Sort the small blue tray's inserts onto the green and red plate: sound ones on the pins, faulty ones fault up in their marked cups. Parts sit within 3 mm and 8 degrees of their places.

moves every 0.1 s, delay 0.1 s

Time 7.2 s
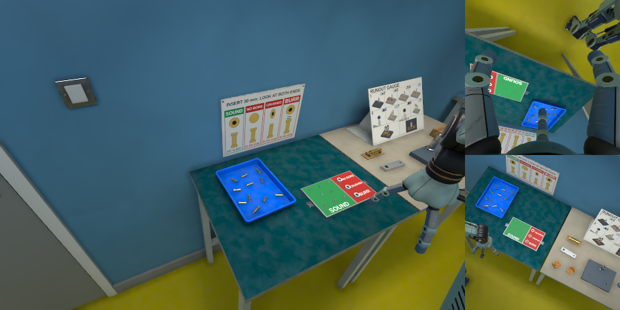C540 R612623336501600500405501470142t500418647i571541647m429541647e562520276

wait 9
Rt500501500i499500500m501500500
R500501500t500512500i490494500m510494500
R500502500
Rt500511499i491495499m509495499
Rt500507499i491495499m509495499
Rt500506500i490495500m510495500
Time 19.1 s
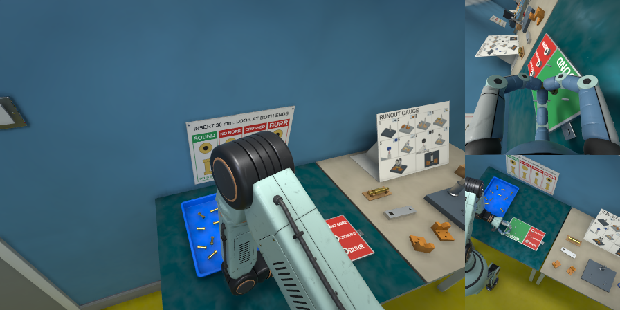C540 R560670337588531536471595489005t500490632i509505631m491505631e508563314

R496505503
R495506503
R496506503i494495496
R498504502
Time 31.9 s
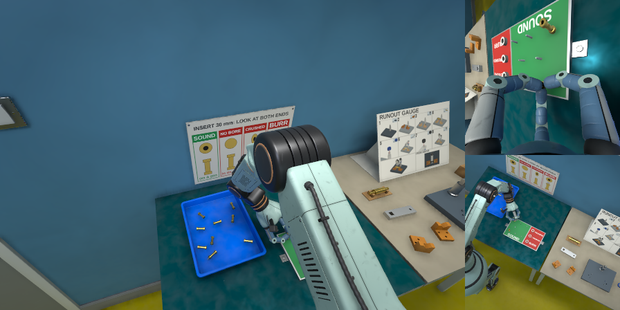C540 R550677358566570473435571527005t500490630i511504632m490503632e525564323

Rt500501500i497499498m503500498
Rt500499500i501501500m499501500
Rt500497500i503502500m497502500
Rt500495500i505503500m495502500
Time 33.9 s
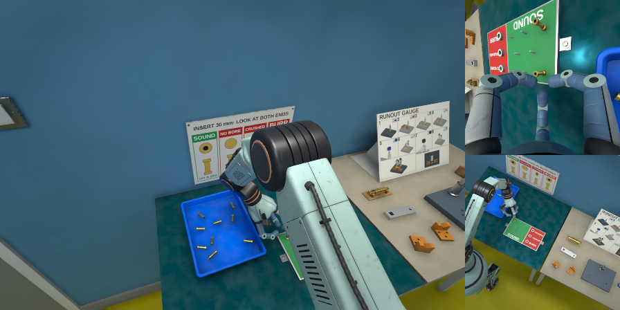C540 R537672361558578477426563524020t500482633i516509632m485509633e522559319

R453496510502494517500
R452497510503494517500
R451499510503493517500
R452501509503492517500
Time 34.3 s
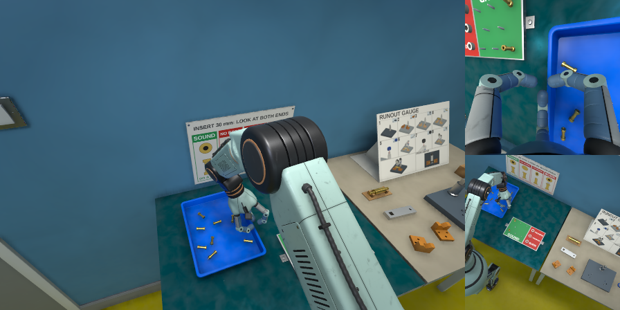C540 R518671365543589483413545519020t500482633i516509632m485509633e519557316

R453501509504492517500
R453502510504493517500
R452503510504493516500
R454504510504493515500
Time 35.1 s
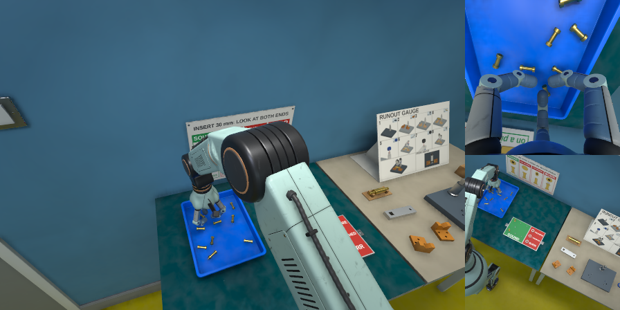C540 R478673373504600499400504501020t500482633i516509632m485509633e512558314

R495501501
hold
hold
R502506497
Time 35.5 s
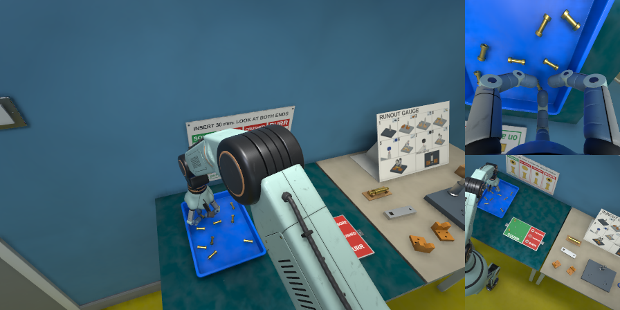C540 R474673374501600500400501500020t500482633i516509632m485509633e511559314

R503511494500500499500
R503513493500501499500
R502513494500501499500
R503513494500501498500
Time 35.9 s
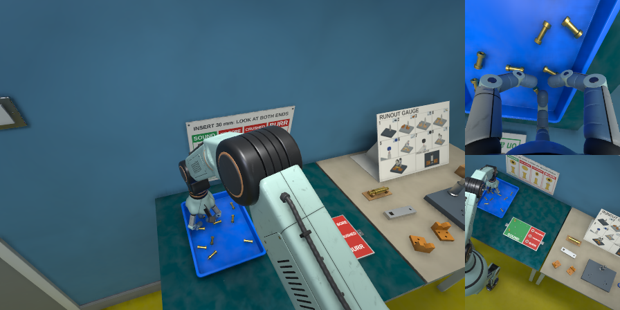C540 R475678371502600500400502501020t500482633i516509632m485509633e510560314

R503513493
R501512494
R500511495t500505500i496498500m504497500
R500509497
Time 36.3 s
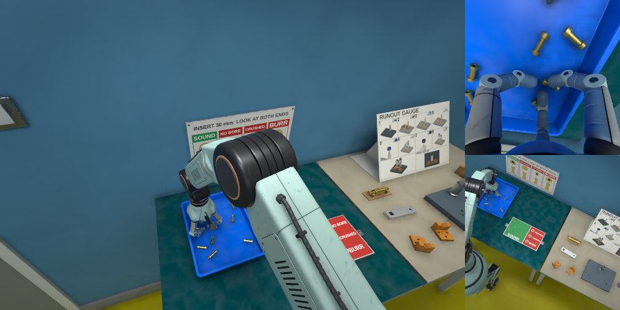C540 R476683369503600500400503502020t500482633i516509632m485509633e509562314

R500506499t500505500i496498500m504497500
R500503500t500504500i496498500m505497500
R500502500500501500500t500504500i496498500m504498500
Rt500504500i500501500m502499500
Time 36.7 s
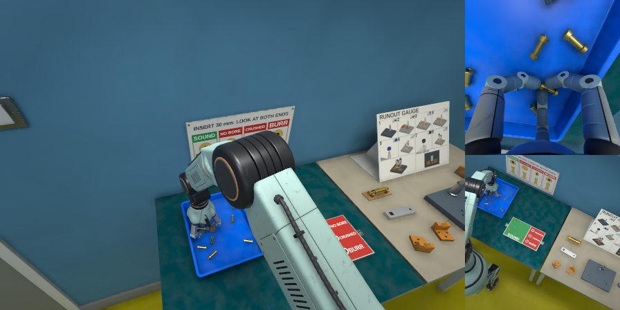C540 R476685369503600500400503502008t500489633i511506632m490506632e509563315

Rt500501498i497499498m502499498
Rt500503496i494497495m506497495
Rt500505495i491494493m508495493
R500500500i492495495m508495495
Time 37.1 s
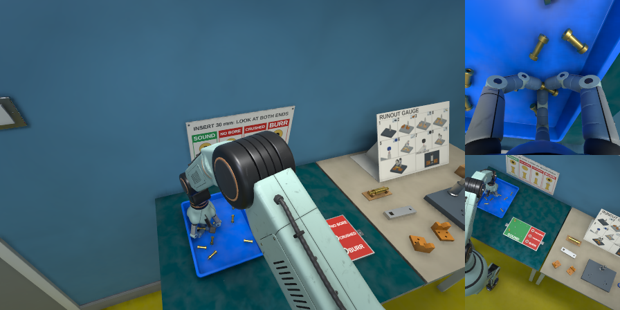C540 R476686368503600500400503503006t500490631i510506631m491505631e509563315

R501494500t500505497m507496496
R503488499500500499500
R508484499499500496500
R513482498498501494500
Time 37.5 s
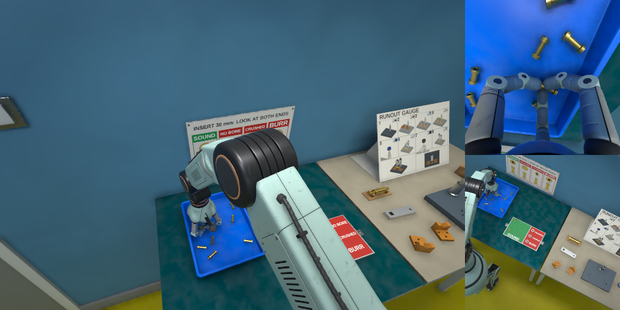C540 R477682368505600500400505502005t500490632i510505631m491505631e509561314

R520481497498502491500
R527481496498502489500
R535482495497503487500
R542485493496503485500
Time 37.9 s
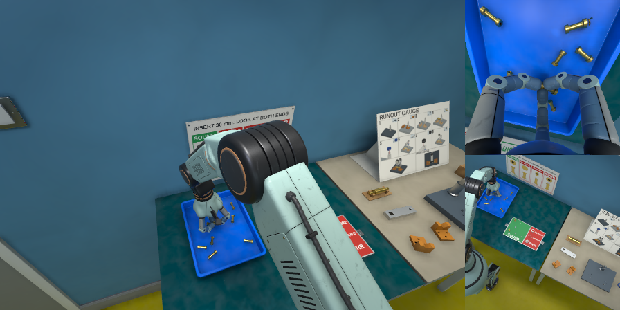C540 R487674367518598497402518505005t500490632i510505631m491505631e511557312

R546487493497503484500
R549489492497503484500
R551492491497503483500
R552493492497503483500
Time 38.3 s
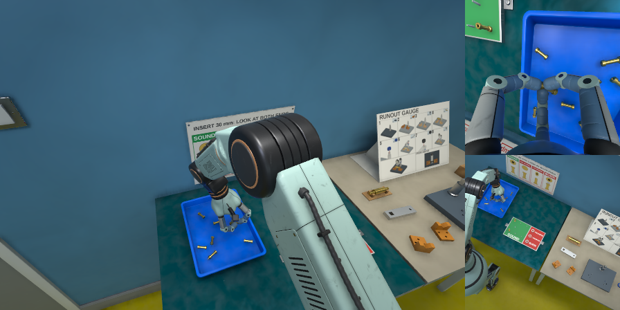C540 R509668363539591491409540508005t500490632i510505631m491505631e515553312

R552495492497503483500
R553497491497503483500i494497496m506495495
R552499491498502482500
R553500492498502482500
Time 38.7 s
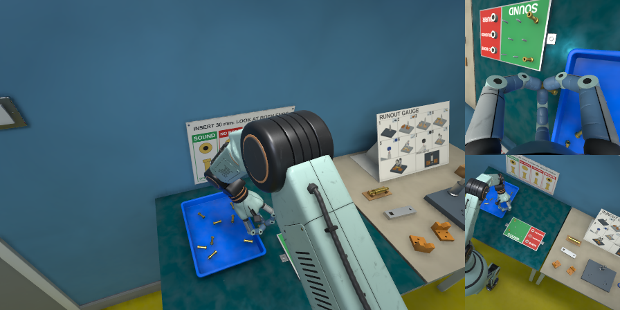C540 R532666359560579485421561510005t500490632i509505631m491505631e519553313

R553502492498502482500
R552504491498502482500
R550506492498502483500
R546507493498502484500
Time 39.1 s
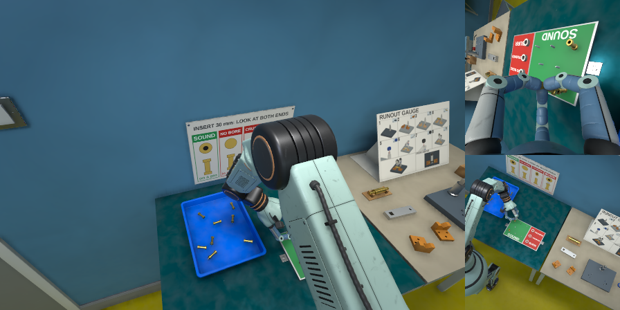C540 R555666355577561481440579510005t500490632i509505631m491505631e523557318

R539509493499501485500
R532510494499501486500
R523511496499501489500
R515512498500500493500
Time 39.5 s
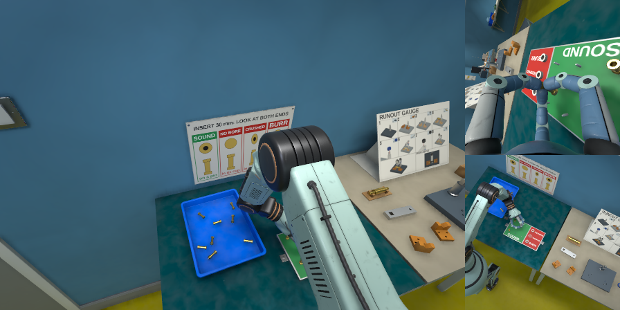C540 R571670353587543477458590510005t500490632i509505631m491505631e527566324

R507507499
R502502499500500499500
hold
R500501500
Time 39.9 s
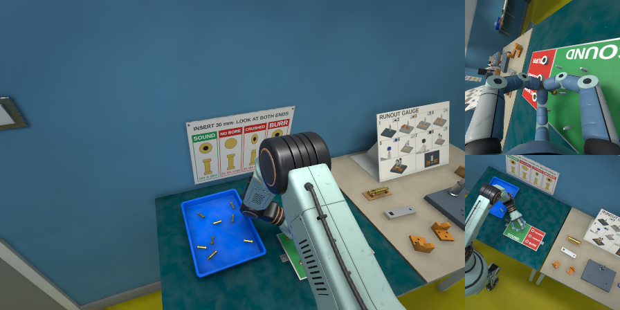C540 R574672352589539477462592510005t500490632i509505631m491505631e528570327

hold
R499503500
R499505500
R499505500
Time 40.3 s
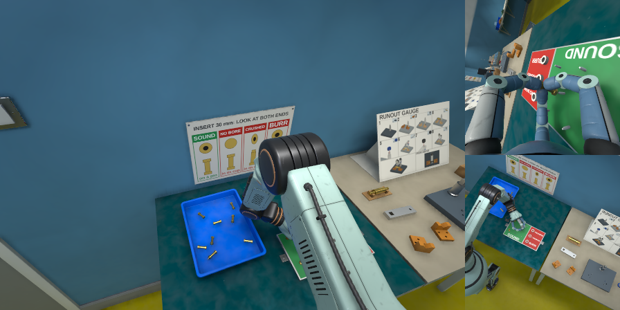C540 R574673352589539477462592510005t500490632i509505631m491505631e528571327

R500504501
R500504500
R500504500
hold
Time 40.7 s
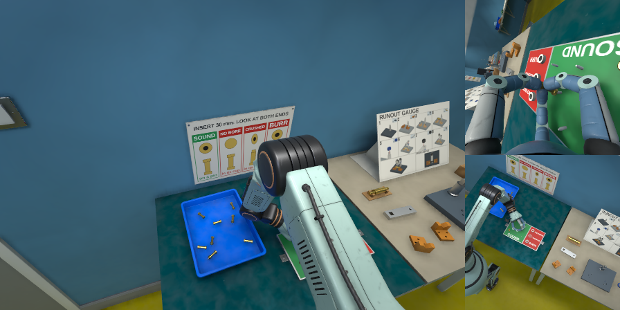C540 R574675352589539477462592510005t500490632i509505631m491505631e528572328

hold
hold
R498501501
R495501501
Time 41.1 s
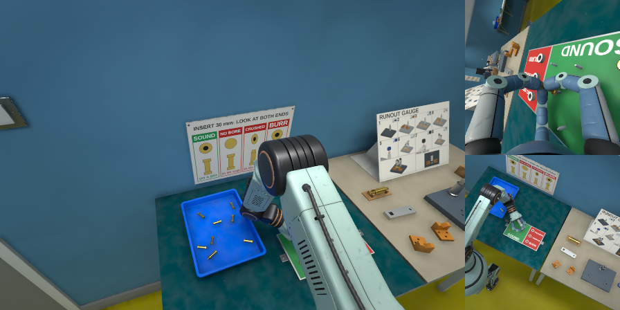C540 R574675352589540478461592510005t500490632i509505631m491505631e528572328

R494501501500500500500
R494502502501500503500
R495503501502500510500i494495495m507495494
R498504500504500517500
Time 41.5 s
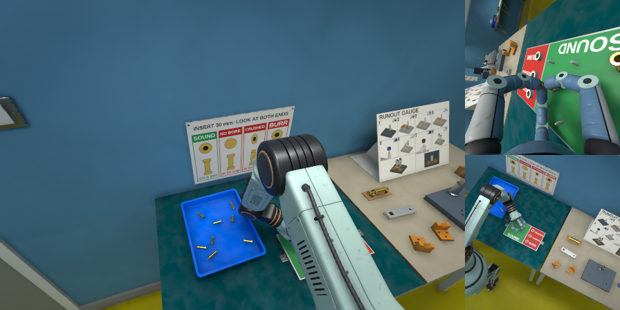C540 R572676353587544478457590511006t500489632i511505632m490504632e527572327

R500503499506500521500
R502503499505500522500i492497494m509497493
R501503499503500515500t500504498
hold
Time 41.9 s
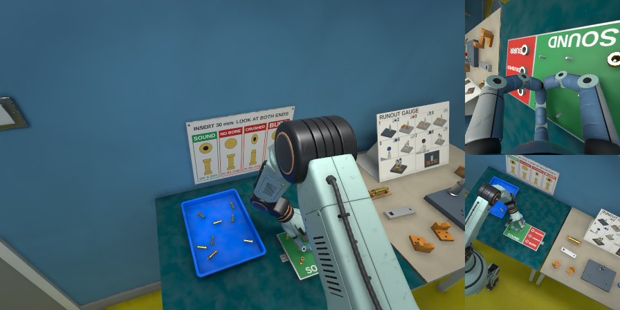C540 R571677353571569483433573517006t500490630i511504632m490503632e533559323

hold
Rt500503500i494498496m507498495
Rt500501500i498499499m502499499
Rt500499500i501500500m499500500
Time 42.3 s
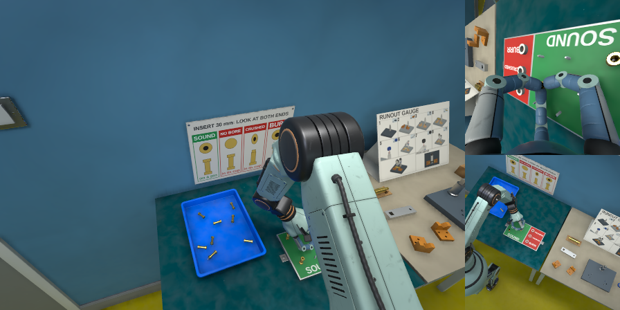C540 R571677353569570483432571517006t500489630i511504632m490503632e535557321

Rt500497500i503502500m497502500
Rt500496500i504503500m496503500
hold
hold
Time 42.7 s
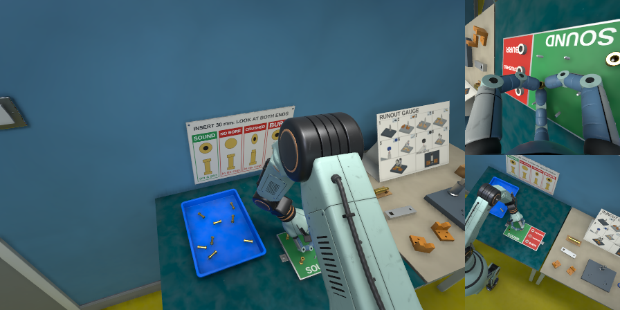C540 R571678353569570483432571517014t500485630i514506632m486505632e535558322

Rt500499501i502501500m498502500
Rt500499502i501501501
Rt500498502i501502501m499502501
Rm499502501
hold
Rt500499501
R500499500m500501500
R500494500
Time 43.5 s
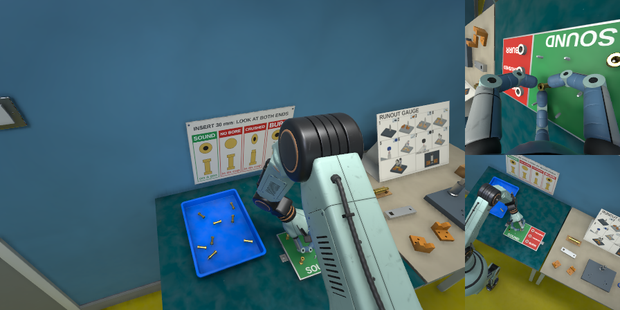C540 R571678353569570483432571517020t500482632i516509633m484508633e535558322

R498488500501501500500
R493484501507507501500
R487483503514514502500
R481486504518519503500
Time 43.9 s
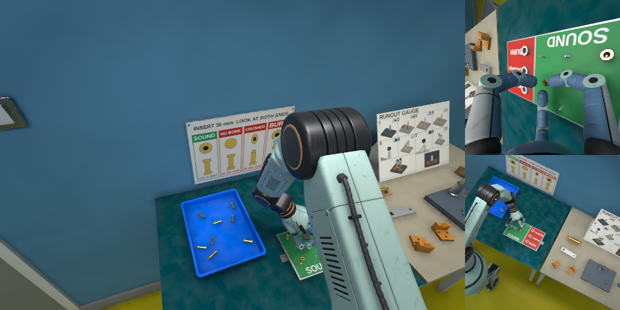C540 R569673353567572483433569527020t500482633i516509633m485509633e535554319

R476490505520522504500
R473492506521524504500
R471494506520524504500
R470496506519525505500
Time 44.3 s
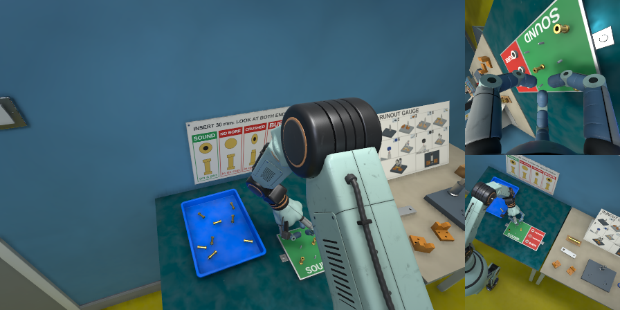C540 R558668355558580486445551567020t500482633i516509633m485509633e533548314

R469497505518525506500
R469498506517526506500
R469498506516527505500
R468499506515527506500
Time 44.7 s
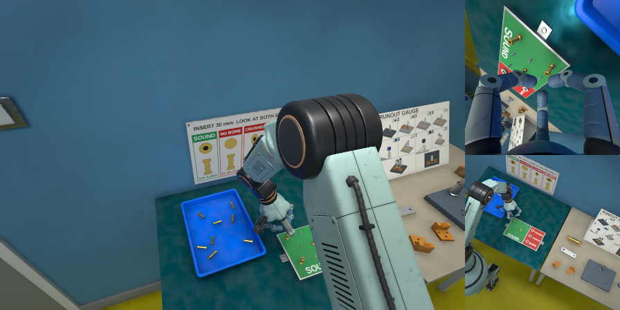C540 R544667358546588489474526593020t500482633i516509633m485509633e531545311

R467500506514527506500
R466501507514528506500
R466501507513528507500
R465502507512529507500
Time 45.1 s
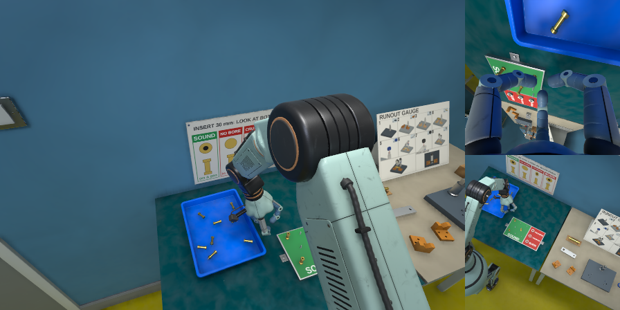C540 R529668361534594492514504599020t500482633i516509633m485509633e528545310

R465502507511529507500
R464504507510529508500
R464504507508529508500
R463505507507529508500
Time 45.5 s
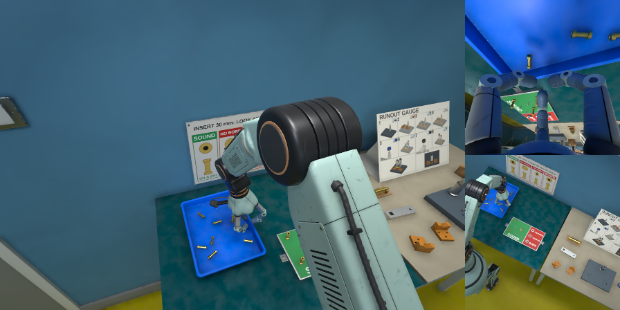C540 R513669364521598495555493583020t500482633i516509633m485509633e525546310

R461506507507530508500
R462507507506530508500
R463508507505528508500
R468508506503523507500
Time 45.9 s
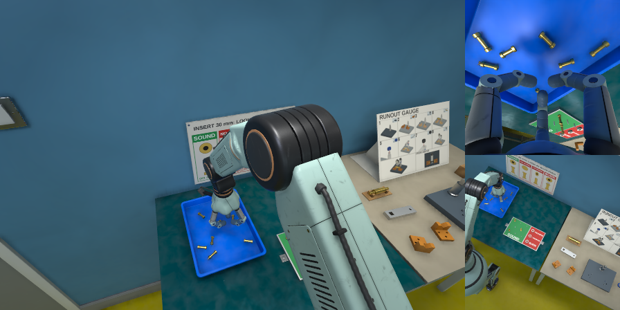C540 R496672368507600498587494549020t500482633i516509633m485509633e520549311

R476507505502517505500
R487504503501509503500
R496502500
hold
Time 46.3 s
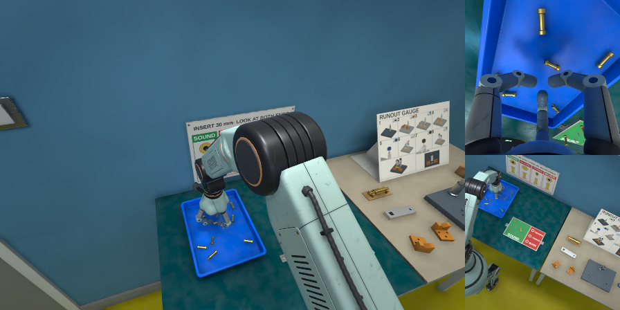C540 R487674369501600499595499530020t500482633i516509633m485509633e517553312

hold
R498507504500499502500
R496514508500497503500
R496518509500496503500
R496517508500496503500
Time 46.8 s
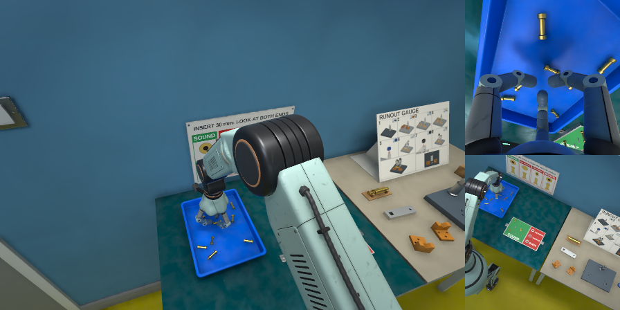C540 R486678371498600499595502533020t500482633i516509633m485509633e516557315

R496515507
R498513505t500505500i495498500m504497500
R499510502
R500505501t500505500i495497500m504497500
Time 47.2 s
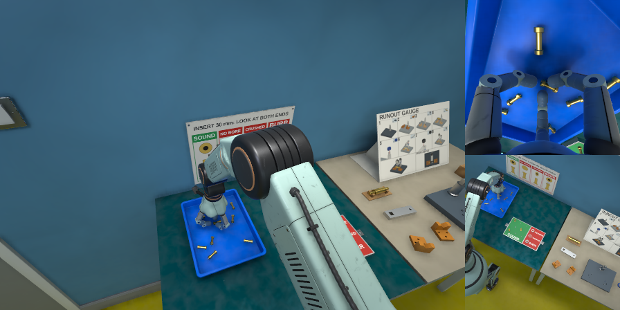C540 R485684374496600499594504535016t500484633i514508633m486508633e515562318

R500502500t500505500i495497500m505498500
R500501500t500505500i496497500m505498500
Rt500502500i500500499m501500500
Rt500501498i496498497m503498497
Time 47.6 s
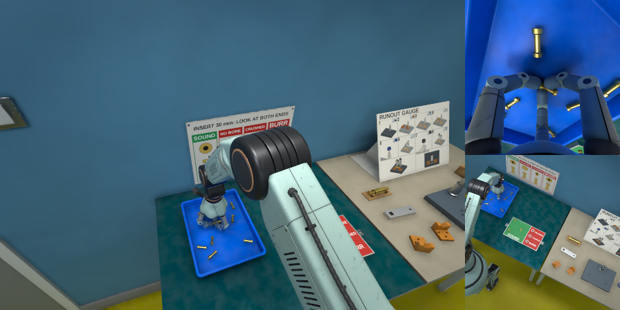C540 R484685374496600499594504535007t500489633i510506633m489506633e515562318

Rt500504495i493496494m507496494
Rt500506495i490494493m509495493
R500499500i491495494
R501494500m508496495
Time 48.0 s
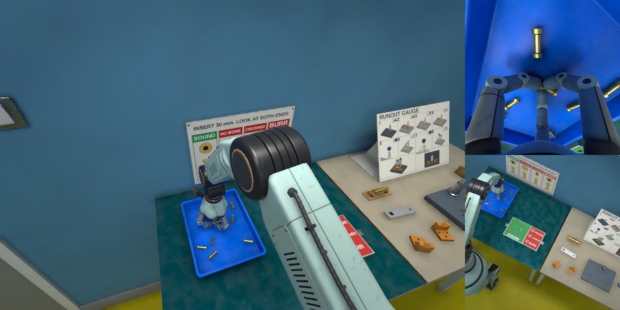C540 R484685374496600499594504535006t500489632i509505632m490505632e515563318

R503489499499499500500i493496495
R508484497497494498500
R513480496494489496500
R521480494491485495500
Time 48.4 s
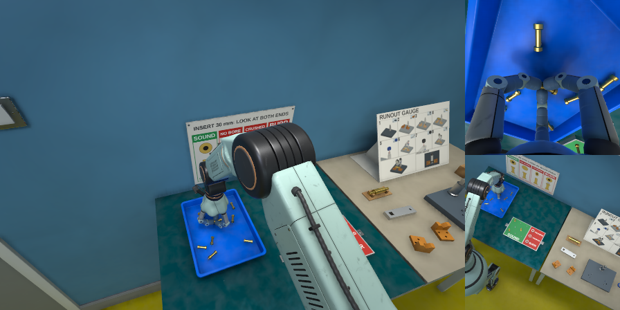C540 R487680373498600496591503541005t500489632i509505632m491505631e517559317

R528482492489483495500
R535483489487480495500
R542484487484478495500
R547487486482476496500
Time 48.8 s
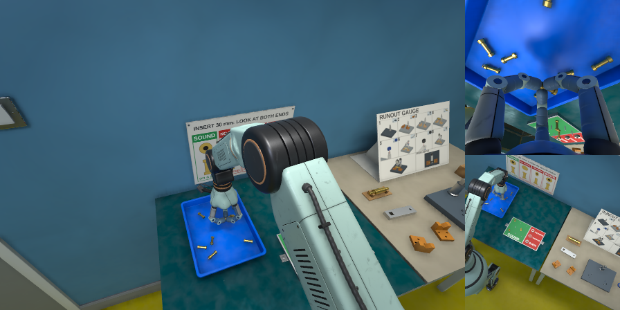C540 R500672369509598480577506563005t500489632i509505632m491505631e522557317

R550490485481476497500
R550493485480477498500
R551494484479477500500
R552496484478478501500
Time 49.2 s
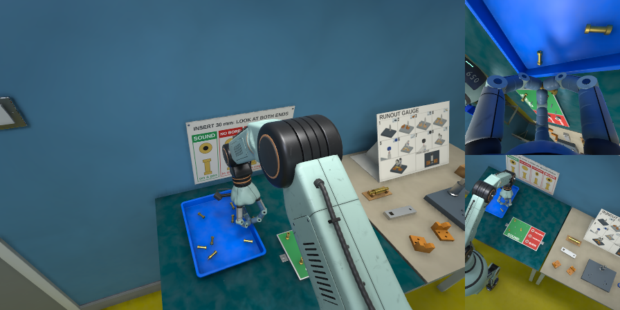C540 R520668362521590462555522581005t500489632i509505632m491505631e527558320

R552498484477479502500
R552500484476480503500
R552501484475480504500
R552503484475482505500
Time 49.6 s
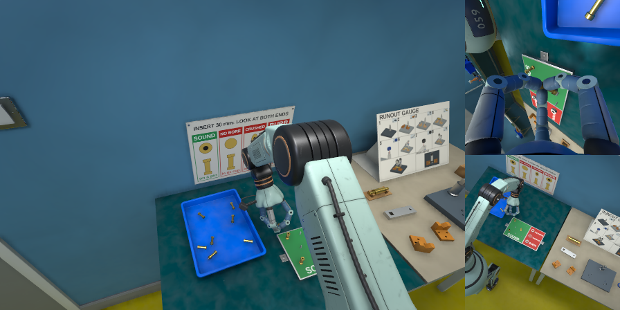C540 R543666355533575443527551582005t500489632i509505632m491505631e534563325

R551504484475483506500
R550506484474484507500
R546508485474486507500
R540510488476489507500
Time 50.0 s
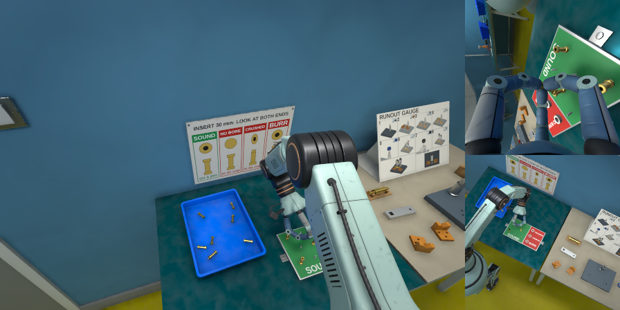C540 R565667347543554428501580560005t500489632i509505632m491505631e541572330

R532511490479491507500i493495495m507497496
R523512492483493506500
R515511495489495504500
R507507498495497501500
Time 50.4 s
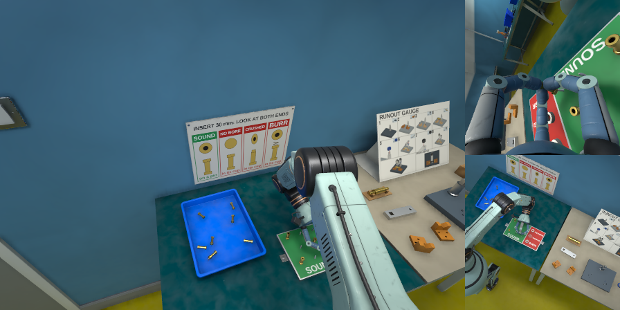C540 R580671342548535420485594532005t500489632i509505632m491505632e547584334

R502503499498499500500
hold
hold
R500501500
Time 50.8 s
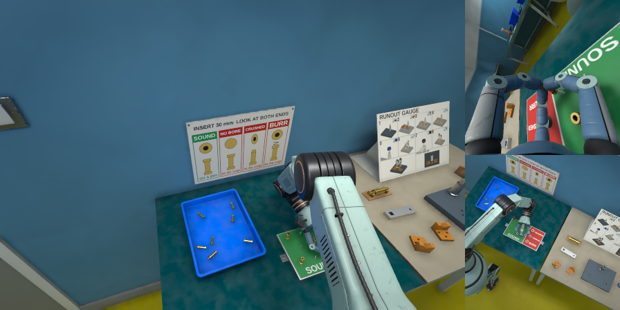C540 R581673341550532419483595527005t500489632i509505632m491505632e548587335

R500503500
R500504500
R500504500
R500504500
